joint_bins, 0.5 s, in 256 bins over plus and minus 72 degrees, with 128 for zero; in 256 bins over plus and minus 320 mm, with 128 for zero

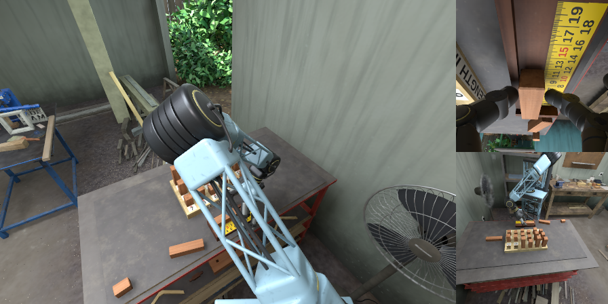R joints -49 48 -56 124 69 75 98, 517 171 61, -26 45 -86, -87 -50 0, 35, tips 0 -31 174, 30 102 172, 0 28 177, -30 109 170. Torso joints 493. Base. Camera 23 202 823, 76 -1 -65, -2 -100 0

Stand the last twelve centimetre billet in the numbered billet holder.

141 134 133 122 128 146 121 64 128 128 128 128 134 124 128 128 128 128 131 126 128 128 128 128
